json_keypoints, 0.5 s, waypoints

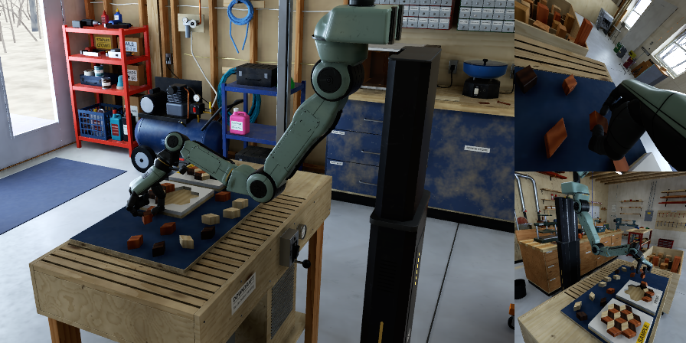R 691 57 61, 0 -1 -100, 67 75 0, 12, tips 23 33 129, 23 77 131, 8 52 77, -13 50 70. Base. Camera -304 1361 827, 39 -85 -36, -91 -41 0
{"arm": {"points": [690.8, 57.5, 181.4, 680.2, 44.8, 61.5, 701.7, 69.0, 61.4], "thumb": [22.8, 33.3, 129.3], "index": [23.3, 77.2, 130.9], "middle": [8.2, 52.4, 77.0], "ring": [-13.3, 49.7, 69.6]}, "base": [0.0, 0.0, 0.000]}

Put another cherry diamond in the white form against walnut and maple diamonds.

{"arm": {"points": [709.4, -6.1, 211.5, 698.8, -8.6, 91.6, 717.6, -1.7, 91.4], "thumb": [22.9, 40.2, 126.6], "index": [24.5, 69.5, 127.7], "middle": [8.1, 53.3, 75.8], "ring": [-13.3, 50.9, 67.6]}}
